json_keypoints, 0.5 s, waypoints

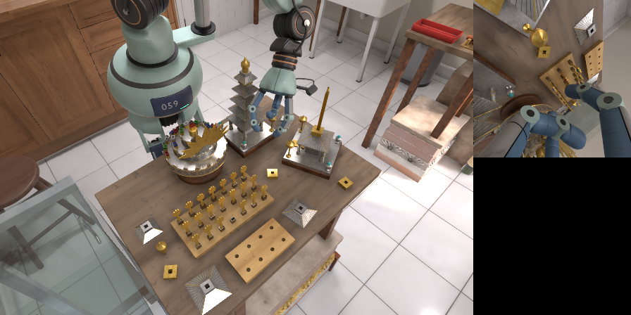R 424 132 138, 34 -46 -82, 51 -65 57, 41, tips 0 29 102, 24 14 147, -25 14 147. Base. Camera 856 -201 655, -57 31 -76, 51 86 -3
{"arm": {"points": [384.1, 187.5, 236.8, 409.0, 151.5, 121.0, 439.7, 112.2, 155.8], "thumb": [0.0, 28.9, 102.0], "index": [24.1, 14.1, 146.8], "middle": [-24.6, 14.0, 146.6]}, "base": [0.0, 0.0, 0.000]}

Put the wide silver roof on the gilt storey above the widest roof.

{"arm": {"points": [528.9, 43.6, 224.8, 540.4, 2.7, 108.5, 560.9, -43.5, 142.8], "thumb": [0.0, 28.8, 102.0], "index": [24.5, 13.5, 146.7], "middle": [-24.8, 14.0, 146.6]}}
